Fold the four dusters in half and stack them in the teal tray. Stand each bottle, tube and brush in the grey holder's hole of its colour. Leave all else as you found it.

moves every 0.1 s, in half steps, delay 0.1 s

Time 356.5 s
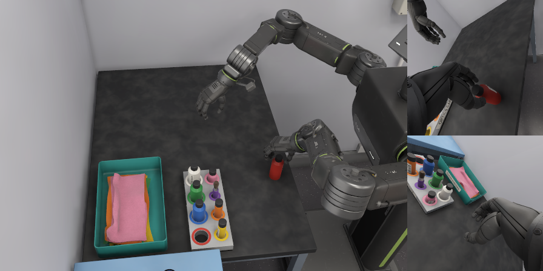C547 R513728490500600500411500455036t512515604i518564605m503564605r489564602l476566592e577691562 L567748463500600500584500445037t512486604i518436605m503436606r489435602l477434592e583677379

Lt500498501i500503500m500504500r500503500l500502500
Lt500496501i500505500m500506500r500505500l500505500
Lt500495500i500505500m500506500r500505500
Lt500495500i500505500m500506500r500505500l500505500
Lt500495500i500505500m500506500r500505500l500505500
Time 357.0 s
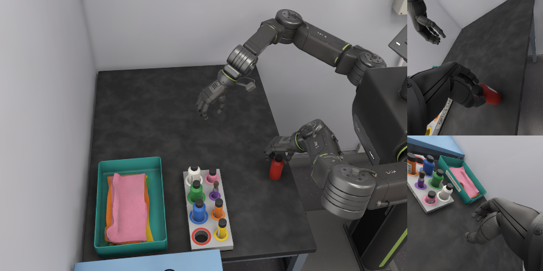C547 R513728490500600500411500455036t512515604i518564605m503564605r489564602l476566592e577691562 L567748463500600500584500445029t512483605i518440605m503442606r489440602l477438592e583677379

Lt500496500i500505500m500506500r500505500l500505500
Lt500495500i500506500m500506500r500505500l500505500
Lt500497500i500506500m500501499r500505500l500505500
Lt500500499i500506500r500505500l500505500
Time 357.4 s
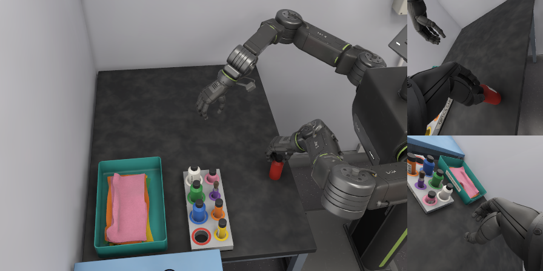C547 R513728490500600500411500455036t512515604i518564605m503564605r489564602l476566592e577691562 L567748463500600500584500445019t513478605i518446606m503448606r489446602l477444592e583677379

Lt501492498i500503499m500504499r500507500l500507500
Lt501486496i500505497m500506498
Li500504498m500505499
Lt501486496i499506498m500505498
